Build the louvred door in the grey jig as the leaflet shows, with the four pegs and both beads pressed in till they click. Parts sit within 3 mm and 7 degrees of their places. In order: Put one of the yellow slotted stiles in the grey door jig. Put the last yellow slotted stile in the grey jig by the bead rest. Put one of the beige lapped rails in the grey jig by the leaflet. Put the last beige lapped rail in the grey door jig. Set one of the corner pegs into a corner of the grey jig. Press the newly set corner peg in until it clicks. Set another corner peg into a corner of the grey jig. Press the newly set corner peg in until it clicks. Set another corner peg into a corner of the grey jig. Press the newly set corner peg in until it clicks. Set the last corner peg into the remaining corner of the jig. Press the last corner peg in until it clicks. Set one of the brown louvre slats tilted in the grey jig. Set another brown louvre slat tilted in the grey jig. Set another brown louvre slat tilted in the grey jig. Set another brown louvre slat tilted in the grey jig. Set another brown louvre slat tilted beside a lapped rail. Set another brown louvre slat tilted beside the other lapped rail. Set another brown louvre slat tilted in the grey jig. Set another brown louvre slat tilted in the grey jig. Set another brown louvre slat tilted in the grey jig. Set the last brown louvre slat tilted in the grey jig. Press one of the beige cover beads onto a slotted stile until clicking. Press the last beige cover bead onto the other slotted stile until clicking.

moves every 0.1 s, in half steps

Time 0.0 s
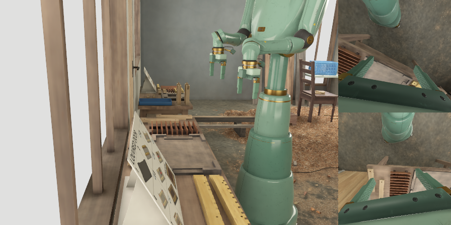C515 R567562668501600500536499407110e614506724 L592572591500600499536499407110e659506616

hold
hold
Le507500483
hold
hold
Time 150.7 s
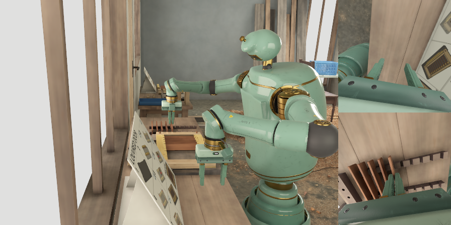C515 R504627657499600500600501508005e568581692 L537620469500600500400500493056e595563427

R513440456493518493500
R519454420489532486500
R527476393485544481500
R529488379482550478500
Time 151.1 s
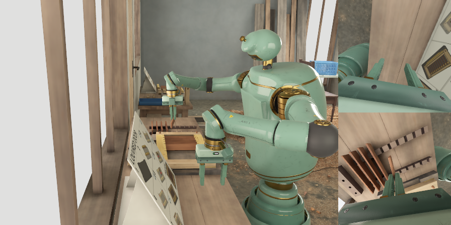C515 R507617641506599492599493486005e561577689 L537620469500600500400500493056e595563427

R530492375482552478500
R530494373482554478500
R531494371481554480500
R529494371479552480500
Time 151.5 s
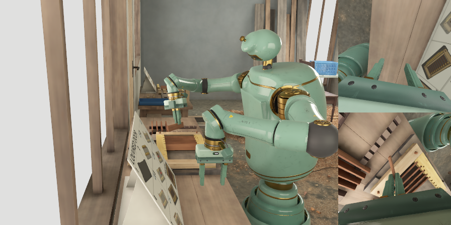C515 R513616615515596475584474452005e552578682 L537620469500600500400500493056e595563427

R528494373479552480500e469528461
R526494373479552480500e471532458
R526492373479554480500e472530456
R526492373481554480500e473530452
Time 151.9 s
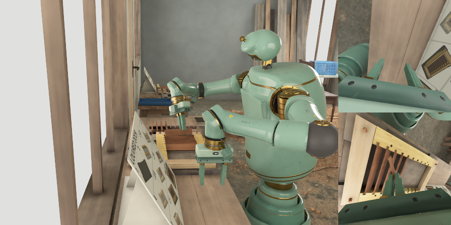C515 R519615588516589456555455430005e545583674 L537620469500600500400500493056e595563427

R524494372481552480500
R522494372479552480500
R524498376481550482500
R520508396484540487500
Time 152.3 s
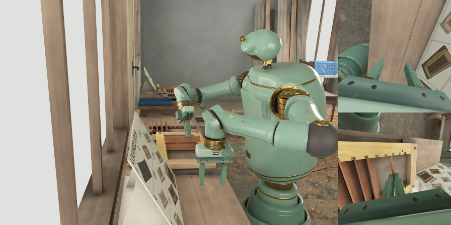C515 R523614561509580441519440422005e539590661 L537620469500600500400500493056e595563427

R514520417487526491500
R507526444493514495500
R504526468
R503516486
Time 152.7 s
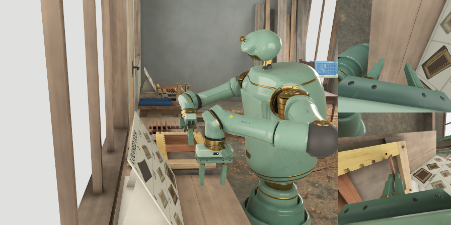C515 R525619548505577436507436424005e538596653 L537620469500600500400500493056e595563427

hold
hold
hold
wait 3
R501504494e503510493
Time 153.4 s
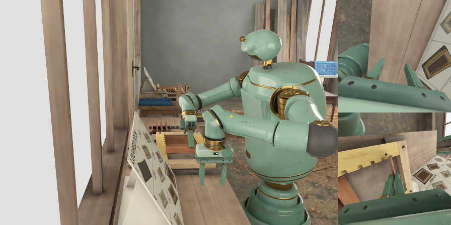C515 R525620547505577436507436424005e538596652 L537620469500600500400500493056e595563427

R500510488500500502500
R500512488
R502514488
R503518484
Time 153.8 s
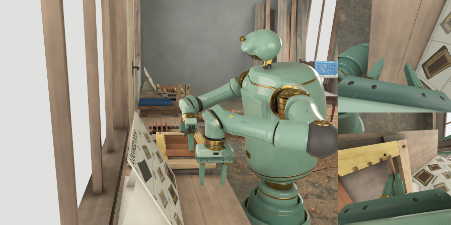C515 R525623544504577436507436424005e539599650 L537620469500600500400500493056e595563427

R502524480
R502524478
R504520480
R502512490
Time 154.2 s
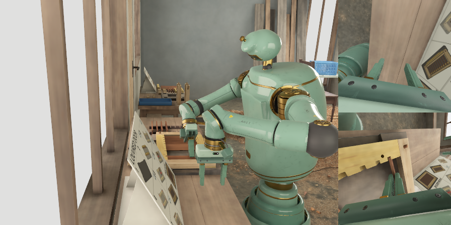C515 R525628540504577436507436424005e539602646 L537620469500600500400500493056e595563427

hold
hold
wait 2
R500498500500500500514
R500498500500500500508
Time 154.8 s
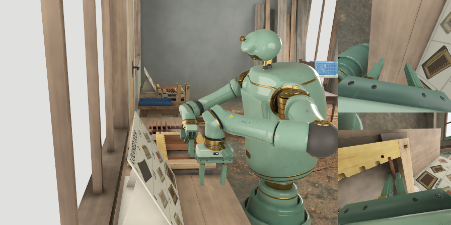C515 R525628540504577436507436424019e539602645 L537620469500600500400500493056e595563427

R502498502
R500488512
R497476528502496500500
R491468559505484505500
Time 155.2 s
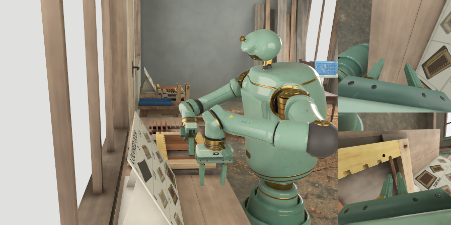C515 R525626543505577436508436424013e539600648 L537620469500600500400500493056e595563427

R484470593508472512505
R477480618513460515500
R471490631517452518500e515458570
R468494634519448520500e520464565
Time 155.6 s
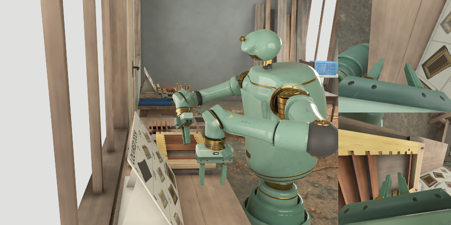C515 R520621566512583446535445424018e541591663 L537620469500600500400500493056e595563427

R468496636519446520500
R467498638519446520500
R465498638519446520500
R463496638521446520500
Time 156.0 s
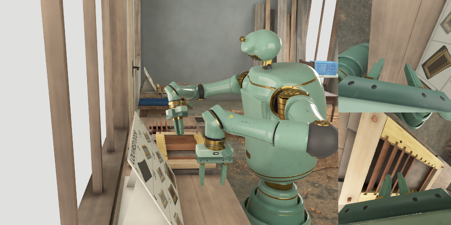C515 R513621595516591463570463439018e547584675 L537620469500600500400500493056e595563427

R463496640521444520500
R463496640521444520500
R463496640520446522500
R461496639520446522500e535492531
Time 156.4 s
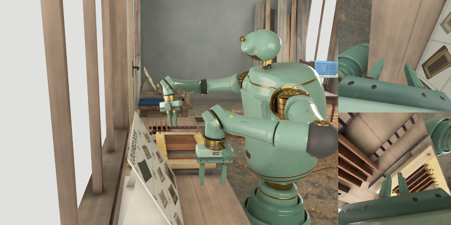C515 R505620625512598482593483468018e553578683 L537620469500600500400500493056e595563427

R462498637521446520500e536500527
R463504629519450520500
R468512616517456518500
R479522575512470512500
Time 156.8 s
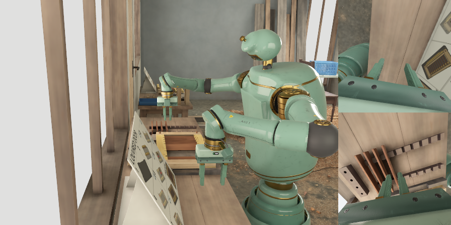C515 R498621652502600497600498502018e560579688 L537620469500600500400500493056e595563427

R489528535507486505500
R496520511504496503500
hold
hold
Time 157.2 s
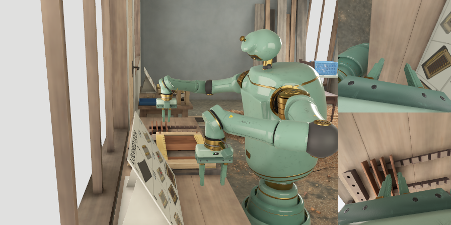C515 R496625656499600500600501509018e562581689 L537620469500600500400500493056e595563427

hold
hold
R502510502
R502520502
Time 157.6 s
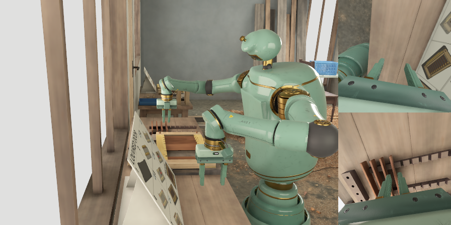C515 R497626656499600500600501509018e562581689 L537620469500600500400500493056e595563427

R502524502
R500522500
R500512500
hold
